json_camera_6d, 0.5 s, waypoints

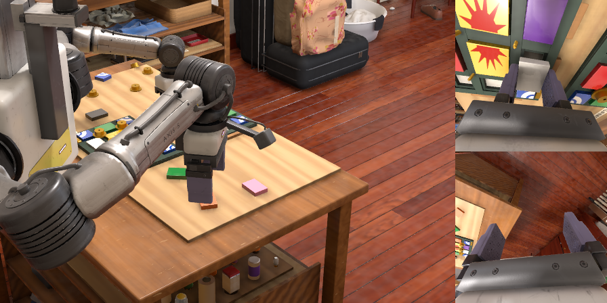R -34 45 1209, 1 87 49, -18 48 -86, 94. L -155 -131 2131, 0 87 50, -78 32 -55, 39. Base. Camera 991, -1 -87 -49
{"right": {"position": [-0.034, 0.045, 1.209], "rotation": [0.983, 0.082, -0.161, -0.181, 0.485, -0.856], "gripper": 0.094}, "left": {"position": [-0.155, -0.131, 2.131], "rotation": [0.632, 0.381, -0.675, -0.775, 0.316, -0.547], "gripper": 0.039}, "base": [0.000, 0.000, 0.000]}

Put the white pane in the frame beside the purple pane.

{"right": {"position": [-0.034, 0.045, 1.208], "rotation": [0.983, 0.082, -0.161, -0.181, 0.484, -0.856], "gripper": 0.094}, "left": {"position": [-0.155, -0.111, 2.142], "rotation": [0.632, 0.377, -0.677, -0.775, 0.317, -0.547], "gripper": 0.029}, "base": [0.000, 0.000, 0.000]}
